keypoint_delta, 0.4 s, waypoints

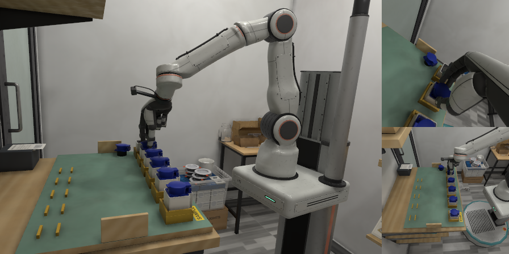R -155 264 1017, -5 100 1, -38 -3 93, 37, tips 21 36 176, 34 94 178, 9 93 178, -15 61 79, -31 59 72. Base. Camera 380, 1 19 98, 100 -5 0

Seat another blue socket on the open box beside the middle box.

R498501498498500520510499493t502522495i498487496m499491496r500500500l501500500 B500500500
